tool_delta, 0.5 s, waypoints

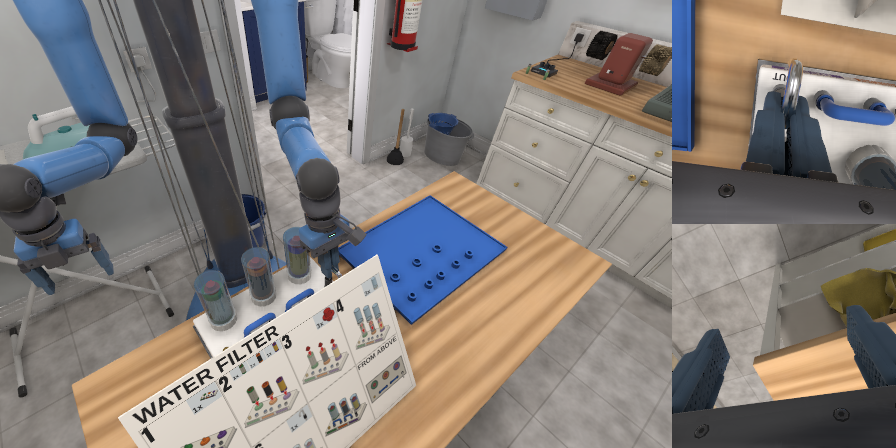R -504 578 435, 0 100 0, 88 0 47, 94. L -3 609 486, 11 98 -14, -80 0 -60, 8. Base. Camera 727, 1 70 72, 100 -2 0

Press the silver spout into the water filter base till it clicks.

R500500501 L502499498500499500524 B500500500
